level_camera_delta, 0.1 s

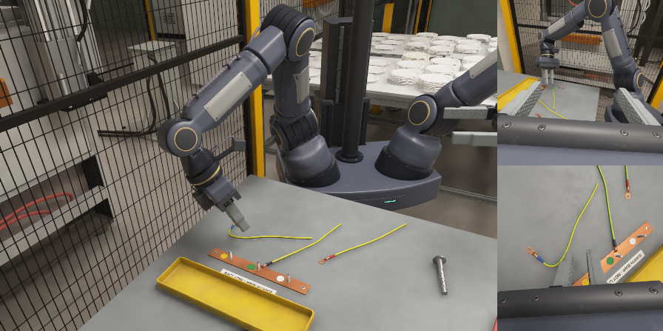R -40 484 617, 46 89 -2, 42 -24 -87, 18. L 369 292 639, -95 7 31, 31 1 95, 110. Camera 543, -2 49 87, 100 5 0

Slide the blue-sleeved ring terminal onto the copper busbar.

R493501505503480503500 L500500500500500500500
